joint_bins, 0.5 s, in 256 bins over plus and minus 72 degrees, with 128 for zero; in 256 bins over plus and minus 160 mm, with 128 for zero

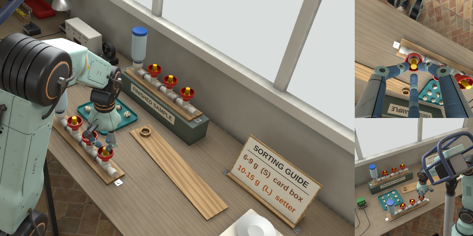R joints -34 1 120 -8 49 -52, 302 202 121, 1 1 -100, -1 100 1, 21, tips 0 -19 146, 15 9 146, -16 10 146. Torso joints 161. Base. Camera -85 -510 927, 53 56 -64, 79 -60 12

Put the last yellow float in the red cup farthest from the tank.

128 100 141 130 110 126 106 128 118 128 138 133 128 119 133 128 128 128 128 128
